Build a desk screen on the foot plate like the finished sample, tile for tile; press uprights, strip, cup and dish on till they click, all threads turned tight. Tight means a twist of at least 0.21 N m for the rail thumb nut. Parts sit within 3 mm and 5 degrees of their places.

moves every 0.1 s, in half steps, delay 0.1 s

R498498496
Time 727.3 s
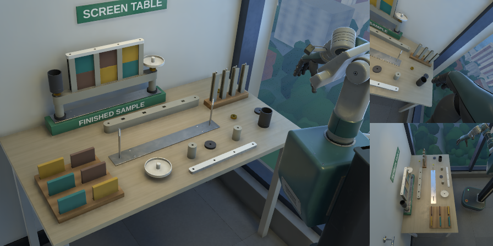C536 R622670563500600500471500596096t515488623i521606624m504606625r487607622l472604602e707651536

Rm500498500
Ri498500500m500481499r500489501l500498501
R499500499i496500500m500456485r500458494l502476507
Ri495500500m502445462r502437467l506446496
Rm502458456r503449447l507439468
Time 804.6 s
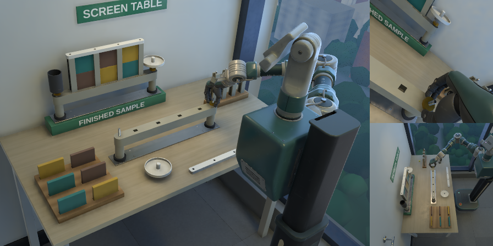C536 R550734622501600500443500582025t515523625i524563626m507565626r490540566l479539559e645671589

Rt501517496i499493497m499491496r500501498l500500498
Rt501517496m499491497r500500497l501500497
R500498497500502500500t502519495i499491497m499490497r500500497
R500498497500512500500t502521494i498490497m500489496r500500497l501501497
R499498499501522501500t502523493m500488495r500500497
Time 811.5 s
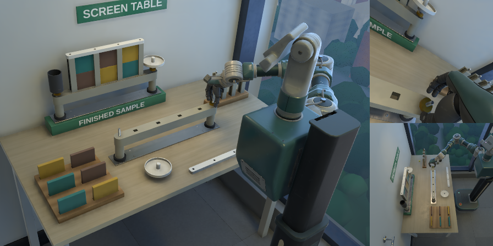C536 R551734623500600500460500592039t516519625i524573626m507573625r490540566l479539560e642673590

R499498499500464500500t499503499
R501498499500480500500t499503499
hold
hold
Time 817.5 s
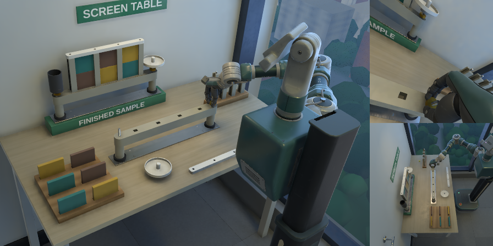C536 R549734621500600500466500594015t514531624i523556624m507567625r490540559l479541553e640673591

R503498500500528500500i499492497m498482492l500501498
R503498500501530499500
R504498501501530499500t507528489i499493497m498481492r499501499
R504498501500530500500
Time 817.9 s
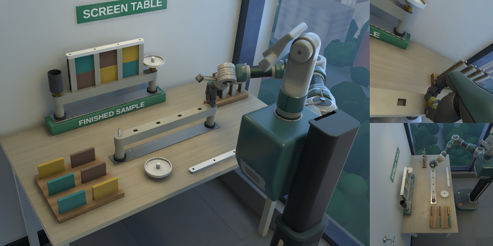C536 R549734621500600500482500598015t512532623i523555624m507568626r490541557l478541551e636673592

R504498501500526500500
R506498503500520500500t510528488i498496498m499480491r500502499
R507500501500514497500t506527489i499495499m499477491
R510498498500512497500t499520491i499496499m499477490
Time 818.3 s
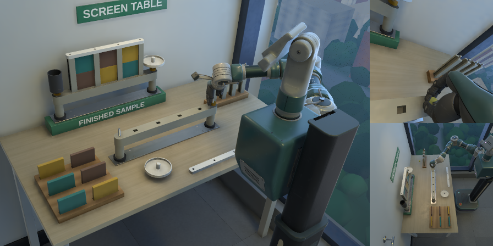C536 R548734621499600500499500600006t520539622i523552622m506567625r490542556l478542551e632674592

R510498495499510499500t497518492i499492497m499483494
R508498491499510499500t496513494i498489495m498484493
R508500491500514497500
R510500493500522497500m498483493
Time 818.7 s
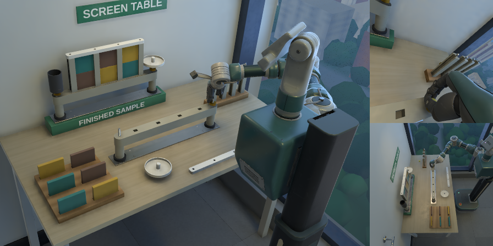C536 R548734622499600500507500600000t523549619i524555624m508565626r490543556l478542551e630674593

R510500493499524499500t496513494i497487495m498482493
R510500493499518499500
R510502493499514499500i497485494m498481492
R510502493500512497500t496514493i497484494
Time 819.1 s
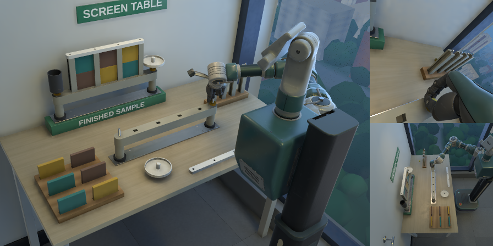C536 R548734622499600501520499598000t523549619i523556625m508565627r490543556l478542551e627674593

R510502493498512496500m497480491
R510502493497510497500
R511502491497510497500t496515492i497484493
R512504490500512497500
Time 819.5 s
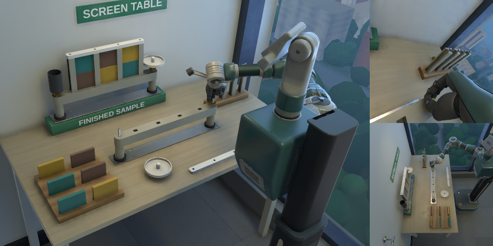C536 R548734622499600501526500597000t523549619i524556626m507565627r490543556l478542551e625674593

R512504490500512497500
R512504490497512497500
R512504490497512497500
R511504488498512496500
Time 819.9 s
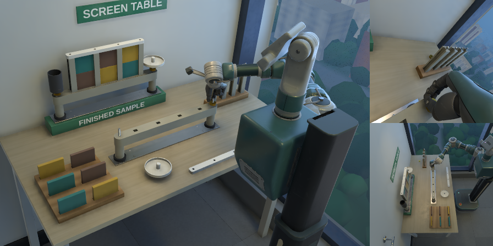C536 R548734623498600501533500595000t523549619i525556626m507565627r490543556l478542551e624675593

R511504488498510496500
R511504488497510497500
R512504487497512497500
R512504487497512497500
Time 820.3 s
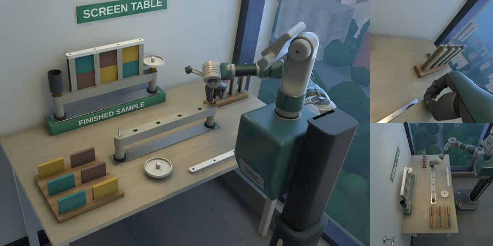C536 R548734623498600501538499592000t523549619i525556626m507565627r490543556l478542551e622675593

R512504487497512497500
R512504487497512497500
R501498496500500500500
hold
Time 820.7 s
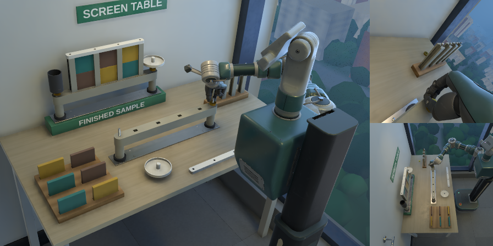C536 R548734623498600501544499590000t523549619i525556626m507565627r490543556l478542551e621675593

hold
Rt498514493m499483492
hold
hold
R502498489t497509495i496487494m498486493r500500501l500500501
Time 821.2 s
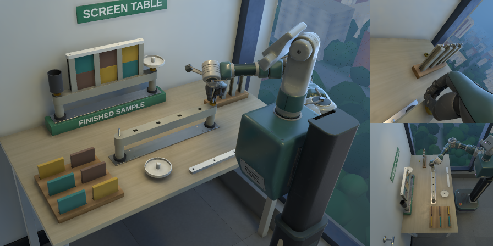C536 R549733624498600502542499591000t521551619i525556626m508561626r490543556l478542551e621675593

Rt495493502i498499498m499497497r500498504l500500503
R501496490t494477505i499510500m499507499r500497508l501498506
R500494489t494472506i501514500m500510499r500498505l501498507
R501496490t493469506i501512500m499510500
Rt492472504i499507500m499506500r500500502l500499503
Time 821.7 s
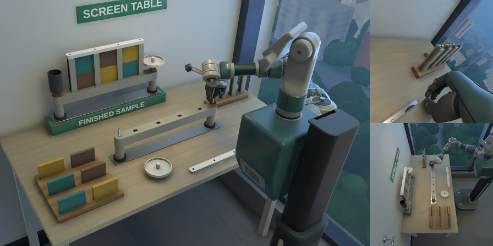C536 R548732623498600502543499590009t521542620i524565626m507567625r490540562l479540557e621675593

R499498499t498492500m499501500
R499496499t500503500i499499500m499498500r500500502
R499484499t501504500i500501500m499500500r500500502
R500470497500502500500m500501500
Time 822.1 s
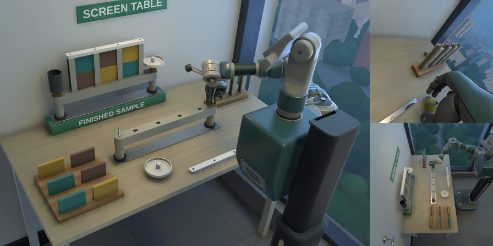C536 R549732623498600501543500590037t514519624i524571625m506572625r490540564l478539560e621675593

R506444497500506500500
R517420496500512500500
R534408499501516499500e521438498
R551408498501522499500e532412492
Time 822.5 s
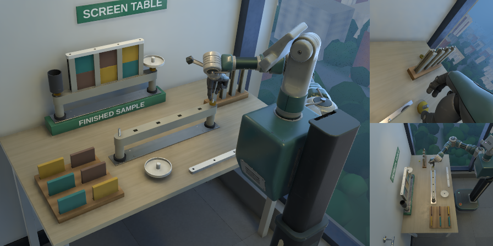C536 R550722623498600501547500588036t515521625i524572625m506573625r490540566l478539560e622670593

R566412499500524500500e543408485
R576418497499522499500e553416478
R581420498499520499500e558420472
R579420497500520497500e558424466
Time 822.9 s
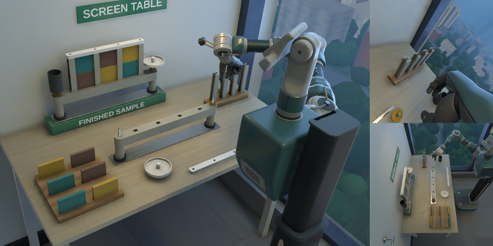C536 R561706623498600502558500581036t515521625i524572625m506573625r490540566l478539560e631652590

R579420497500520497500e554428462
R579420497499520499500e553436460
R579422497500520500500e555458464
R576424497501518499500
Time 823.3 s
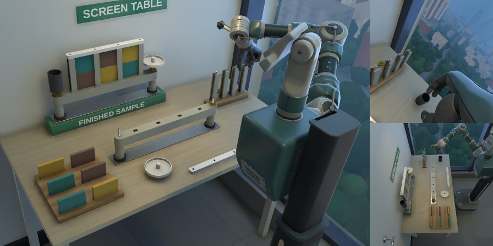C536 R580687622499600501571500571036t515521625i524572625m506573625r490540566l478539560e643637583

R565436497500516497500e540488477
R548450498500512497500e526480478
R527470497500508500500e516482482
R510486495
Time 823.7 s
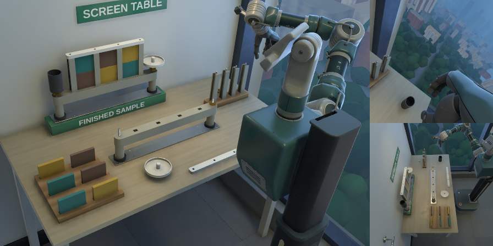C536 R594674622499600501578500562036t515521625i524572625m506573625r490540566l478539560e651632577

hold
hold
hold
B502499504
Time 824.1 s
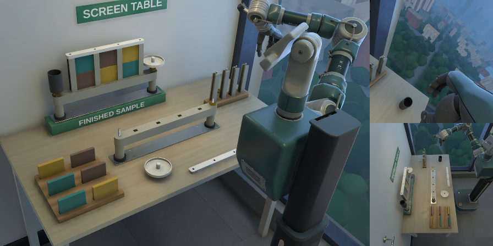C536 R596672622499600501579500561036t515521625i524572625m506573625r490540566l478539560e652631576

B507496514
R499500499 B514491528
B522487542
B528483553
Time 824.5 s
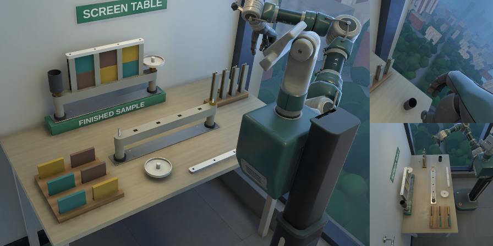C536 R590672624499600502577500564036t515521625i524572625m506573625r490540566l478539560e648631581

B533481563
B537479570
B540478575
R498498496501500499500 B541477577
